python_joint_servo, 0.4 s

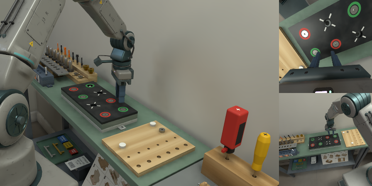R joints -26 41 -15 95 15 45 35, 589 138 77, 0 0 -100, 53 85 0, 36. Torso joints 530. Base. Camera -146 -526 552, 72 56 -42, 63 -77 6
arm.servo_j([-0.445, 0.724, -0.270, 1.663, 0.257, 0.793, 0.613])
arm.gripper.move(0.036)
torso.move(0.530)
base.move(0.000, 0.000, 0.000)

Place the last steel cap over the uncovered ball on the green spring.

arm.servo_j([-0.244, 0.684, -0.244, 1.734, 0.230, 0.754, 0.279])
